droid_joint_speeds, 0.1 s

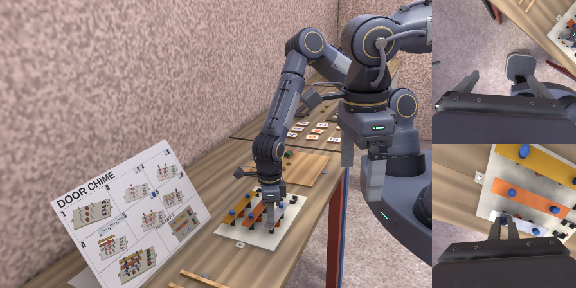R joints -16 56 6 95 -37 42 55, 464 -29 56, 0 0 -100, -8 -100 0, 14. L joints -11 -4 -10 102 -21 83 3, 349 304 359, 0 0 -100, 0 -100 0, 110. Torso joints 584. Base. Camera 561 829 651, 5 -92 -38, -100 -1 -9

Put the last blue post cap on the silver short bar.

[0.00, 0.00, 0.00, 0.00, 0.00, 0.00, 0.00, 0.74, 0.00, 0.00, 0.00, 0.00, 0.00, 0.00, 0.00, 0.00, 0.000, 0.000, 0.000, 0.00]
